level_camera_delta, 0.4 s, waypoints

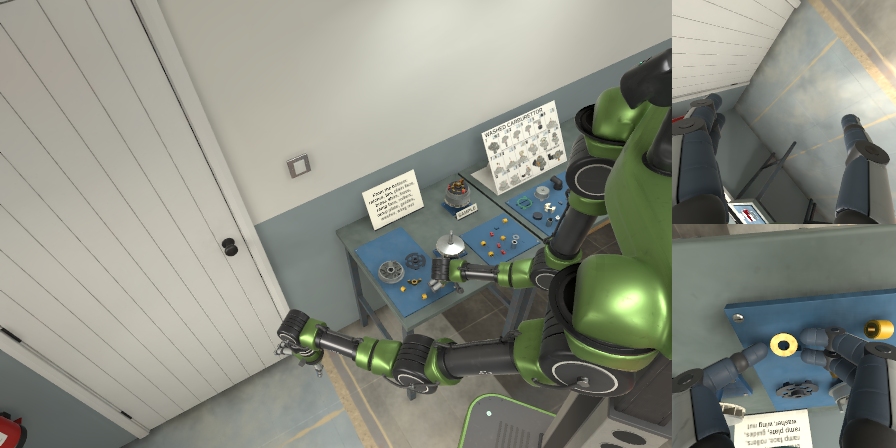R 207 1351 944, -19 95 26, -88 -5 -48, 32, tips 0 -25 129, 12 24 130, -12 24 130. L -296 1166 577, -43 88 21, 79 48 -38, 126, tips 0 75 145, 12 -74 147, -12 -74 147. Base. Camera 2184, -11 71 70, 99 15 0

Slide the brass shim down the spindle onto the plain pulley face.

R500501500500500500488t500506500i500493500m500492500 L500500500500500500500 B500500500
